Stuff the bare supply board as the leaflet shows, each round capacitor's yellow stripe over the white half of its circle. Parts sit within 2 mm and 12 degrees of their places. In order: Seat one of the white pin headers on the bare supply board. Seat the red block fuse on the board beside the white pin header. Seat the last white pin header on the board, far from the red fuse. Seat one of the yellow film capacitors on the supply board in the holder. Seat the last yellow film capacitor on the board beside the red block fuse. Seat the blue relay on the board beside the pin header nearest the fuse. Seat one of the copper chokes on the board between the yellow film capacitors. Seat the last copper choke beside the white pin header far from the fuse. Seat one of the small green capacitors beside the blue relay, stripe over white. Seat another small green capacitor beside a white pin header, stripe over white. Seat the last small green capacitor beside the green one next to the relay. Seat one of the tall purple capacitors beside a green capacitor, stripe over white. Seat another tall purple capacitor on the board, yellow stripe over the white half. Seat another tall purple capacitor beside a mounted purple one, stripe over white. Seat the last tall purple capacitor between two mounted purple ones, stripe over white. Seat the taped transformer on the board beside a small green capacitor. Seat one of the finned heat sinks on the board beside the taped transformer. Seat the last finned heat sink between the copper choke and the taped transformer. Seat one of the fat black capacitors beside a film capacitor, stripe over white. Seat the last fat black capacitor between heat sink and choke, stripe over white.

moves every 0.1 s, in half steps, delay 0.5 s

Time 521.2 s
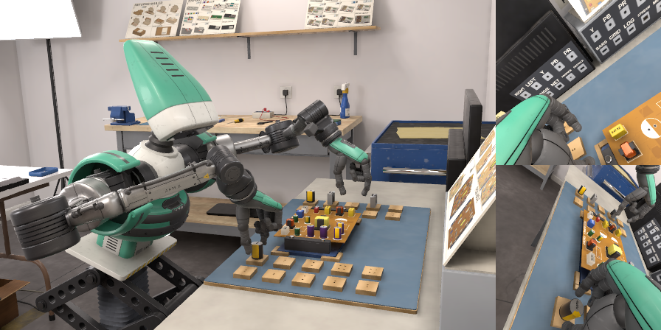C512 R504593505502600503560497580022t515520625i515573625m507543574r490540566l478539559e414566458 L570583570502600499407503536024t515480624i515427626m506456573r490459563l478461559e528561657

L518528525
L505520507
L500510500
hold
hold
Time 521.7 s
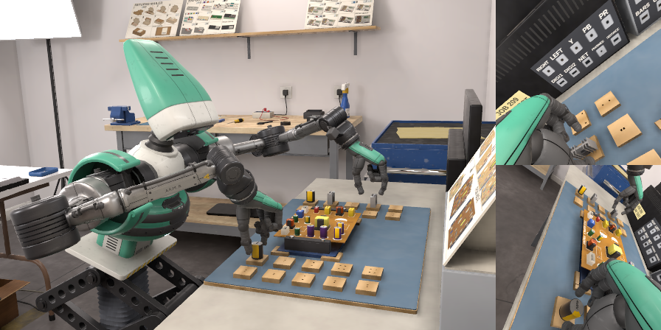C512 R504593505502600503560497580022t515520625i515573625m507543574r490540566l478539559e414566458 L585590592503600498407503535024t515480624i515427626m506456574r490459566l478461559e521567672

L498502501t500497500i500503500
Lt500495500i500506500
L499502498t500495500
Lt500495500i500506500
L500500500t500496500i500506500
Lt499496500i500506500
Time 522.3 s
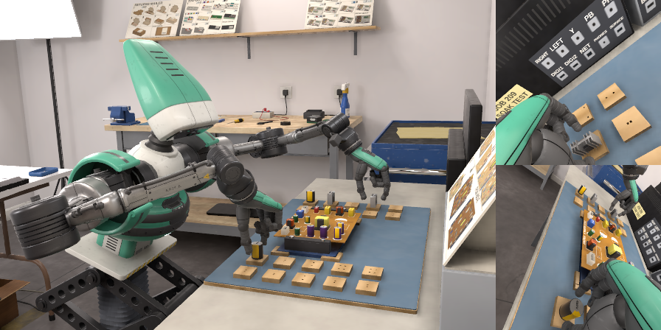C512 R504593505502600503560497580022t515520625i515573625m507543574r490540566l478539559e414566458 L587594594503600499407503535023t515480624i515427626m506456574r490459566l478461559e520569674

Lt499495500i500506500
Lt500495500i501506500
Lt500495500i501506500
Lt500495500i501506500
Lt500498499i500503499
